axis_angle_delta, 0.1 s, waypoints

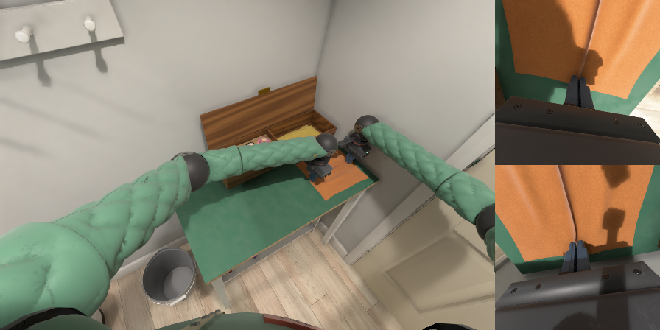R 843 -452 14, 0 0 -100, 85 53 0, 2. L 731 -267 14, 0 0 -100, -85 -53 0, 2. Base. Head 2 50. Camera 141 -3 812, 64 3 -77, 3 -100 0

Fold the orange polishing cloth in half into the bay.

right position: -0.1 0.1 4.7; rotation: 0.92 -0.38 -0.13 0.3; gripper: 0.0
left position: -0.1 0.1 4.7; rotation: -0.13 -0.97 -0.22 0.3; gripper: 0.0
base: 0.0 0.0 0.0
head: -0.4 -0.2
